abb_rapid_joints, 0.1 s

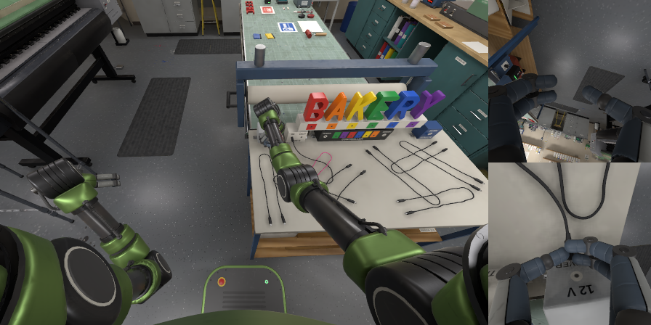R joints -12 46 51 -33 -99 -86, 714 -126 30, 0 12 -99, -8 99 12, 0, tips 0 -9 129, 12 3 128, -12 10 132. L joints 42 7 134 -12 -104 -120, 426 483 164, 48 -11 -87, -11 98 -19, 31, tips 0 25 130, 12 -24 131, -12 -24 131. Torso joints 575. Base. Head 0 55. Camera 107 2 750, 57 0 -82, 0 -100 0
T_ROB_R: MoveAbsJ [-12.3,45.7,50.5,-33.1,-98.6,-86.5], vmax, fine, tool0;
T_ROB_R: g_MoveTo 0.0;
T_ROB_R: Set_thumb [0.0,-9.3,128.9];
T_ROB_R: Set_index [11.5,2.6,127.8];
T_ROB_R: Set_middle [-11.5,10.0,132.0];
T_ROB_L: MoveAbsJ [41.9,6.7,134.5,-12.0,-104.2,-119.9], vmax, fine, tool0;
T_ROB_L: g_MoveTo 31.5;
T_ROB_L: Set_thumb [0.0,25.0,129.6];
T_ROB_L: Set_index [11.5,-23.6,130.6];
T_ROB_L: Set_middle [-11.5,-23.6,130.6];
Set_torso [575.2];
Set_base [0.0,0.0,0.0];
Set_head [-0.1,55.0];

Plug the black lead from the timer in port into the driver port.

T_ROB_R: MoveAbsJ [-11.5,40.1,59.5,-36.0,-97.3,-92.8], vmax, fine, tool0;
T_ROB_R: Set_thumb [0.0,-3.8,125.4];
T_ROB_R: Set_index [11.5,3.0,127.9];
T_ROB_R: Set_middle [-11.5,1.0,126.6];
T_ROB_L: g_MoveTo 31.6;
T_ROB_L: Set_thumb [0.0,25.2,129.4];
T_ROB_L: Set_index [11.5,-23.6,130.3];
T_ROB_L: Set_middle [-11.5,-23.6,130.3];
